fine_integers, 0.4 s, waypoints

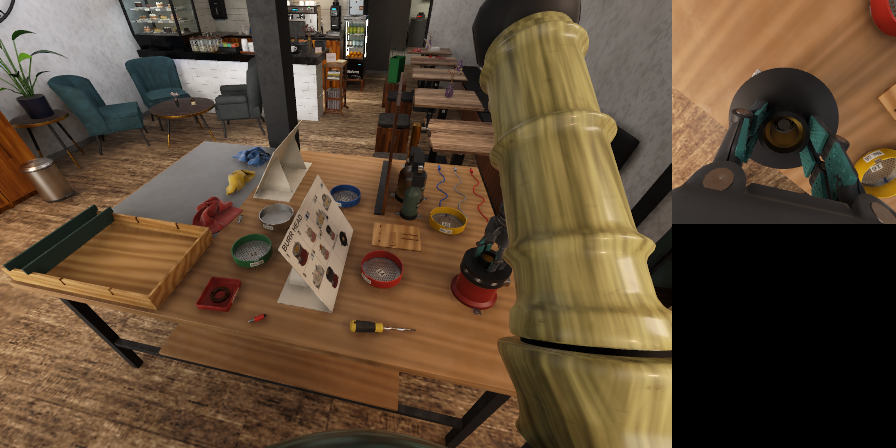R 580 -654 169, 1 0 -100, 100 2 1, 54. Base. Head -16 40. Camera 132 -25 817, 74 -21 -64, -27 -96 0
58032,-65397,16871,21909,22384,83,5391,0,0,0,-2779,6978

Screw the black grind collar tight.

57894,-65312,16703,29412,10983,18,4496,-5,7,2,-2766,6975
